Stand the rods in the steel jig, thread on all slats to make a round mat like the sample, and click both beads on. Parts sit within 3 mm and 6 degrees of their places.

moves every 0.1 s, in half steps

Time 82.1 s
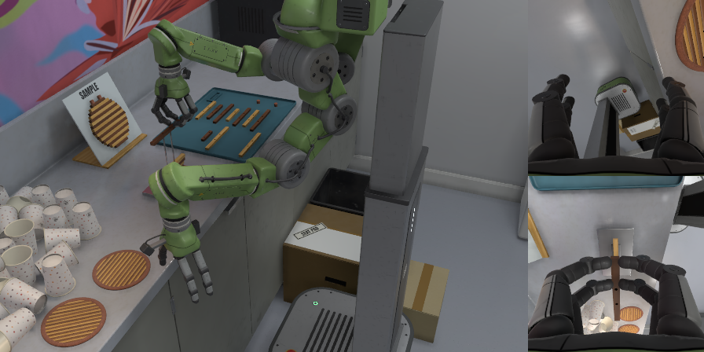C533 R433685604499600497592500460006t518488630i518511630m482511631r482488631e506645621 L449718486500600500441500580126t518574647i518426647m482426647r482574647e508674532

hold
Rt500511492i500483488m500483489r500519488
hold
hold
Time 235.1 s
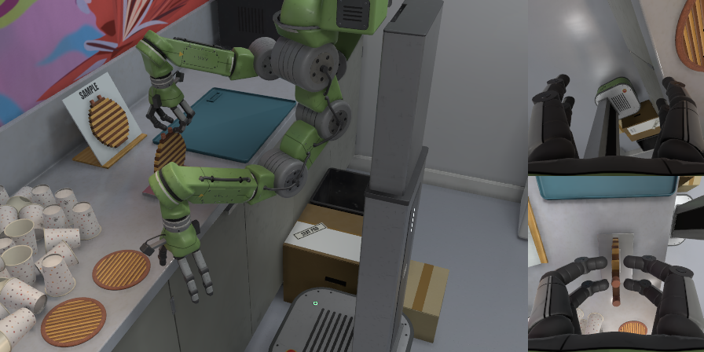C533 R432685601506599513591500460019t518482630i518517631m482518631r482482631e500640614 L449718486500600500441500580126t518574647i518426647m482426647r482574647e507680531

R500444508t500492501i500508500m500508500r500492500
R497446520t500487501i500513500m500513500r500487500
R491460543r500489500
R483480564
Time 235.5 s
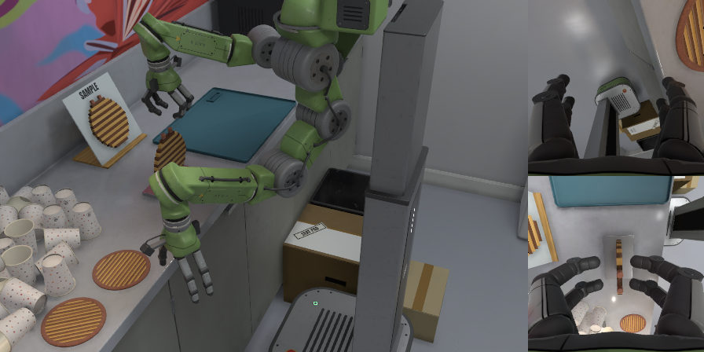C533 R430675605506599513591500460041t518471631i518528631m482528631r482472631e499632616 L449718486500600500441500580126t518574647i518426647m482426647r482574647e507680531

R478494577
R477500581
R478498581
R480498575
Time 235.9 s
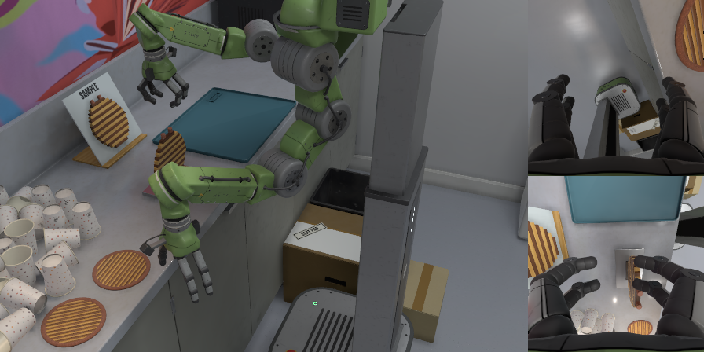C533 R425674621506599513591499460046t518469631i518531631m482531631r482469631e496631623 L449718486500600500441500580126t518574647i518426647m482426647r482574647e507680531

R483498564
R489498551
R494498530
hold
